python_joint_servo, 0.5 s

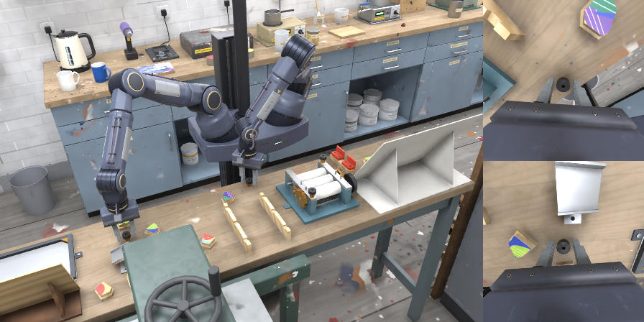R joints 61 44 18 76 -33 51 -30, 386 -601 25, 0 0 -100, 0 -100 0, 38. L joints -40 63 15 105 -46 38 46, 290 -121 25, -1 0 -100, -71 -71 0, 38. Torso joints 585. Base. Camera 1437 -579 964, -77 29 -57, 38 92 -5
right.servo_j([1.058, 0.762, 0.314, 1.319, -0.584, 0.888, -0.529])
right.gripper.move(0.038)
left.servo_j([-0.691, 1.106, 0.258, 1.833, -0.800, 0.667, 0.800])
left.gripper.move(0.038)
torso.move(0.585)
base.move(0.000, 0.000, 0.000)

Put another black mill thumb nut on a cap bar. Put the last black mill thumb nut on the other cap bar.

right.servo_j([1.060, 0.762, 0.314, 1.319, -0.583, 0.888, -0.531])
right.gripper.move(0.000)
left.servo_j([-0.698, 1.104, 0.253, 1.836, -0.806, 0.661, 0.809])
left.gripper.move(0.000)
